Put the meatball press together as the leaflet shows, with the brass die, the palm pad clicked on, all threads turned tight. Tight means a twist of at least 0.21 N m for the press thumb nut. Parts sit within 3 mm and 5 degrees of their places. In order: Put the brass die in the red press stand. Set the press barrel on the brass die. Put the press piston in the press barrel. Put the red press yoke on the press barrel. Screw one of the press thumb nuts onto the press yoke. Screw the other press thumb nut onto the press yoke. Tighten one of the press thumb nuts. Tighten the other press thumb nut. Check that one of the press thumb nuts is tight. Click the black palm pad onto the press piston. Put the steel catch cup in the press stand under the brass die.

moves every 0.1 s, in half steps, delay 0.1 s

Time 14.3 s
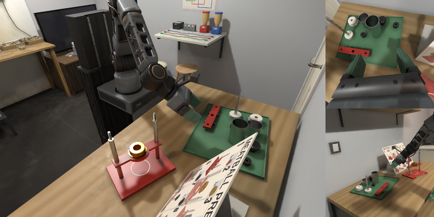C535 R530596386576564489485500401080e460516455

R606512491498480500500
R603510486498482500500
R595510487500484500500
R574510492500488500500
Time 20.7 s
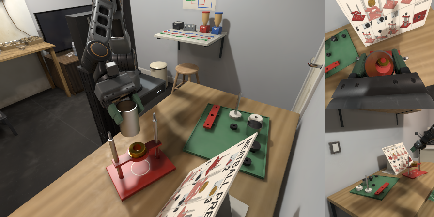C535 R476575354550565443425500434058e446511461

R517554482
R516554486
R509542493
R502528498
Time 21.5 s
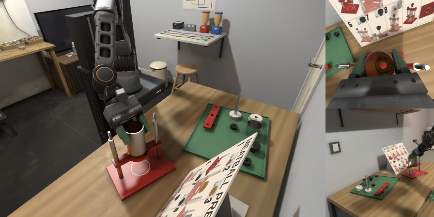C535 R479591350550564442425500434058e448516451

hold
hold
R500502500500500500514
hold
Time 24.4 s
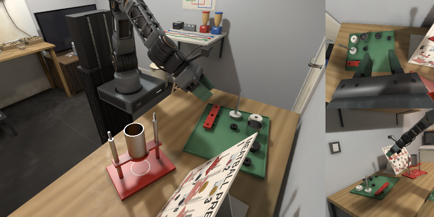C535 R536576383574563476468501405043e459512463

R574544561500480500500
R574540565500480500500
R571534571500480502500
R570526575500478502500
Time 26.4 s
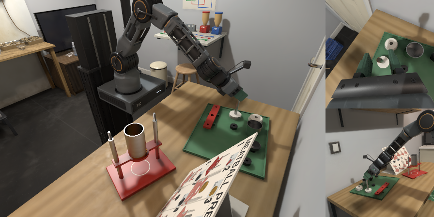C535 R579603422576564505506500400043e483522460

R512522502
R506510501
hold
hold
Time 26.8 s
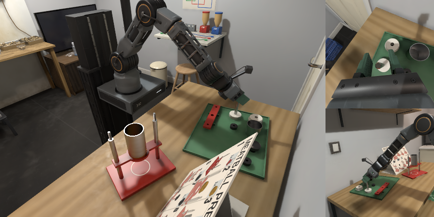C535 R582607422576564505506500400043e487525459

R498498500500500500460
R500498500500500500460
R500500498500500500460
hold
hold
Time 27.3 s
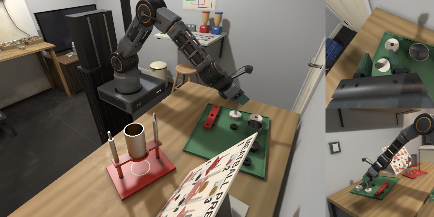C535 R582607422577564505506500400042e487525459

R500500500500500500467
hold
hold
hold
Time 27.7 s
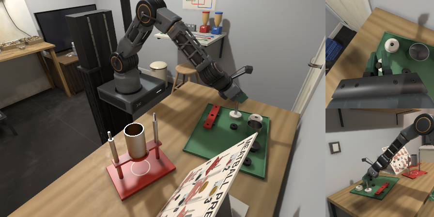C535 R582607422577564505506500400012e487526459

hold
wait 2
R498476498
R493450491500502500500
R476440468500506500500
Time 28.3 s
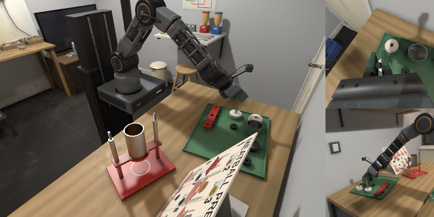C535 R581604422577564505506500400012e486525459

R458444443500512498500
R446448428500514498500
R440454425500516498500
R436454426500516498500
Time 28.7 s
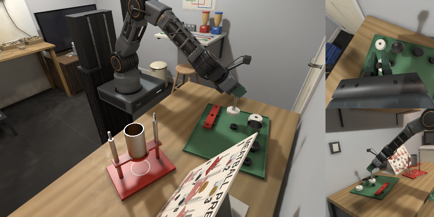C535 R572592409577563498497500400012e478520459

R433452430500516498500
R433450434500516498500
R430448438501516496500
R430448442498516498500
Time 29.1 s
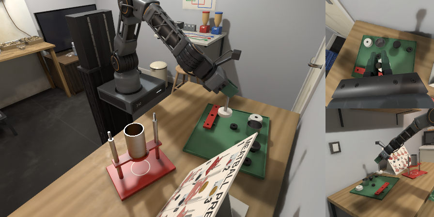C535 R557581393578562489485501401012e470517459

R427446443498516498500
R425446447500516498500
R420446450500516500500
R417446456500518500500
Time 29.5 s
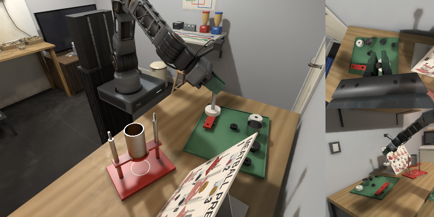C535 R541569381577561479473501404012e462514460

R415446460500518500500
R412446463500518500500
R412448467500518502500
R411450471500518502500
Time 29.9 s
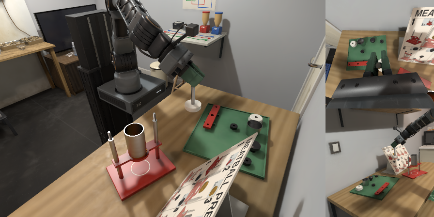C535 R522558372573561469460502408012e455511464

R408450477500518502500
R406452483499520504500
R403454486501522504500
R400462490502522502500
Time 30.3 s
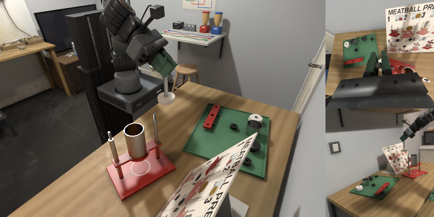C535 R501547367566562459447500415012e450509469

R402476494501522504500
R424514497499518504500
R452550499500512502500
R478560501
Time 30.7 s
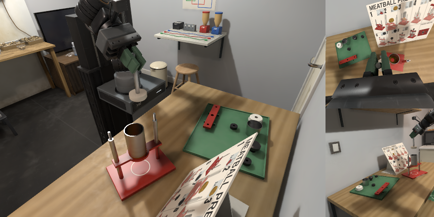C535 R482546365559564450435500424012e446508474

R492546503
R497524504
hold
hold
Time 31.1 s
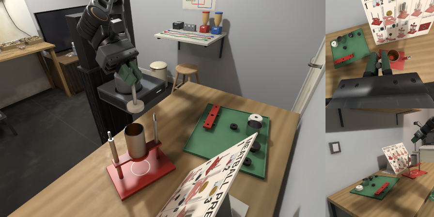C535 R480554365558564449434500425012e446508474

R500498500500502500500
hold
hold
R499502480
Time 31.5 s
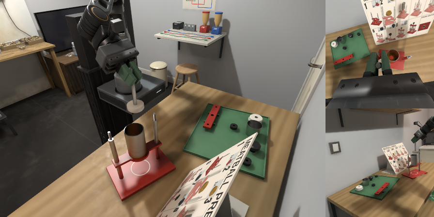C535 R480554365557564449434500425012e446508474

R498506455
R497514437
R495516433500500498500
R497522453
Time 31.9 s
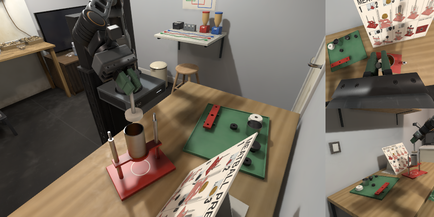C535 R480556355557564449434500425012e446510466

R499528478
R501524494
R500522500
R498530500
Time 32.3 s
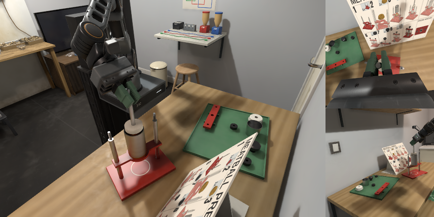C535 R480562350558564449434500425012e446512458

R498540502
R500546500
R500550500
R500550500
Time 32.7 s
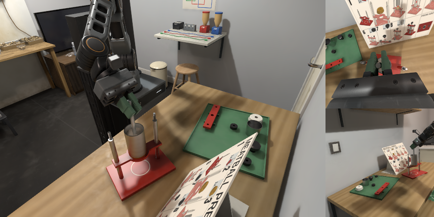C535 R480571350558564449434500425012e446513457

R500546502
R500536502
R500524500
R500510500
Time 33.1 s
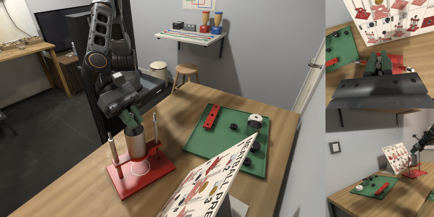C535 R480580350558564449434500425012e447515453

hold
hold
R500502500500498500513
hold
hold
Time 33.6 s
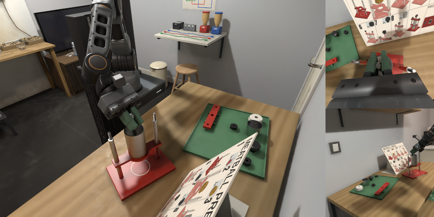C535 R480581350558564449434500425013e447515453

hold
hold
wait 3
R486484512500502500500
R470464526500502500527
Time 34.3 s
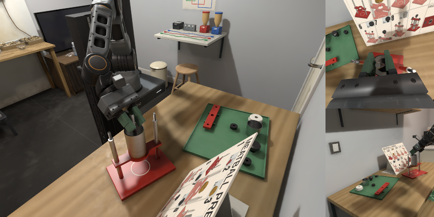C535 R480581350558564450434500425025e447515453

R458444539
R462434539500502500500
R498436514499506496500
R541446484497510490500
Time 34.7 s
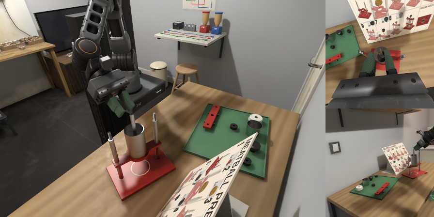C535 R472570357557563448433500426025e444511463

R576470462494516485500
R593490459492522483500
R600504464495524481500
R602512468499526480500
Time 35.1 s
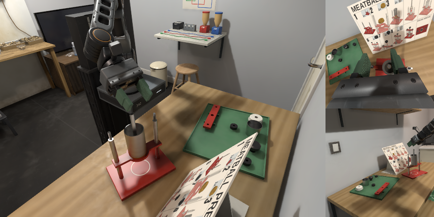C535 R486563351557556439425505434052e448511462

R602522478501526480500
R600528490503528482500
R597536502506530485500
R595540511508532485500
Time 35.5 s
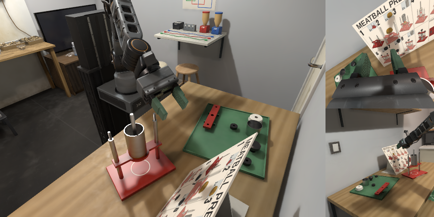C535 R508567347551549429415517450052e456514457

R588546523510530487500
R580550532511530492500
R575554543515530496500
R569558552514528498500
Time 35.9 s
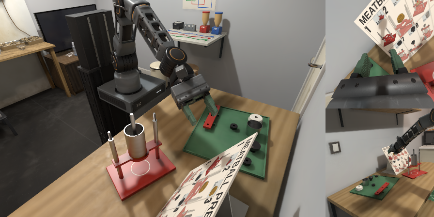C535 R528577352538550422408528473052e466517455

R562560563514528500500
R555560568516528502500
R548558575516526504500
R541558581515526506500
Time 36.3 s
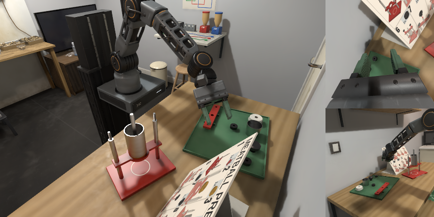C535 R541590365520559422405530498052e477521456

R534554586513524508500
R530552589513524510500
R523548592512524512500
R519542596512522512500
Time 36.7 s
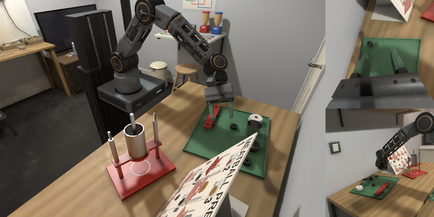C535 R549602385502568426404523519052e487525461

R514540599510520514500
R512536601510520516500
R508530598508520515500
R503526593506518515500
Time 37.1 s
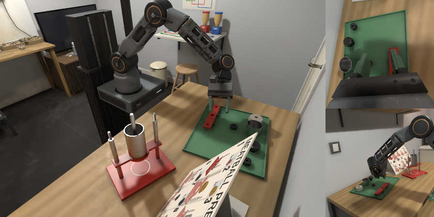C535 R552611407483572433407511536052e495528467

R498520574506512513500
R497512550505508509500
R499506524
hold
